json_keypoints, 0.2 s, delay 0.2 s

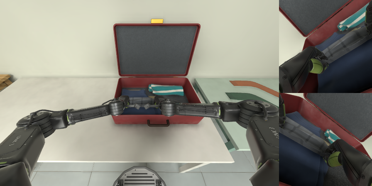R 520 -112 57, 17 8 -98, 99 -1 17, 0, tips 12 46 121, 18 58 126, 4 56 125, -12 55 120, -27 54 109. L 522 83 58, 17 -7 -98, -98 2 -17, 0, tips 15 -46 122, 21 -57 126, 3 -54 125, -13 -50 121, -28 -52 109. Base. Head 0 46. Camera 104 0 625, 69 0 -72, 0 -100 0
{"right": {"points": [499.4, -120.8, 174.6, 510.0, -111.6, 55.0, 529.7, -111.8, 58.4], "thumb": [12.2, 46.3, 121.1], "index": [17.6, 57.7, 125.5], "middle": [3.5, 56.4, 125.4], "ring": [-12.5, 55.0, 120.2], "little": [-27.3, 54.2, 109.1]}, "left": {"points": [501.5, 91.5, 175.5, 512.1, 82.7, 55.9, 531.8, 82.3, 59.4], "thumb": [14.7, -45.6, 121.8], "index": [21.2, -56.5, 126.2], "middle": [3.3, -54.4, 124.8], "ring": [-12.9, -50.3, 121.2], "little": [-27.7, -52.1, 109.5]}, "base": [0.0, 0.0, 0.000], "head": [0.001, 0.801]}

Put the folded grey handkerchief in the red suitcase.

{"right": {"points": [495.8, -120.8, 175.1, 486.5, -111.4, 54.1, 527.1, -111.9, 57.8], "thumb": [15.8, 28.6, 124.6], "index": [21.4, 63.1, 125.7], "middle": [4.2, 63.1, 125.5], "ring": [-12.5, 63.8, 121.5], "little": [-27.3, 65.8, 109.2]}, "left": {"points": [498.5, 91.5, 175.6, 488.8, 82.8, 54.5, 530.0, 82.0, 58.4], "thumb": [14.9, -28.0, 124.8], "index": [20.4, -63.3, 125.1], "middle": [4.5, -63.7, 125.6], "ring": [-12.6, -64.0, 121.2], "little": [-27.6, -65.8, 109.5]}, "base": [0.1, -0.1, 0.000], "head": [0.001, 0.799]}
